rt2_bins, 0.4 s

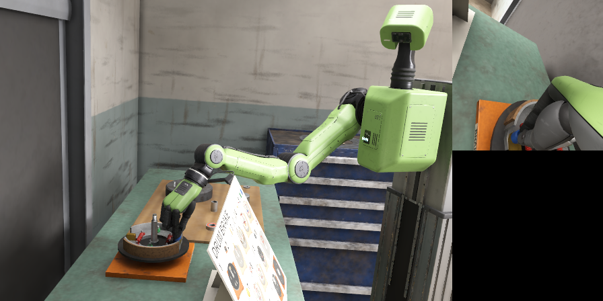R 709 45 914, 10 -10 -99, 79 61 2, 0, tips 15 41 125, 17 52 126, 6 43 74, -10 40 66. Base. Camera 905 1067 1380, -29 -93 -22, -96 28 6

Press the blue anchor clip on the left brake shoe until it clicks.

0 128 128 113 128 128 128 255 128 132 128 128 125 127 128 128 124 128 128 124 128 128 128
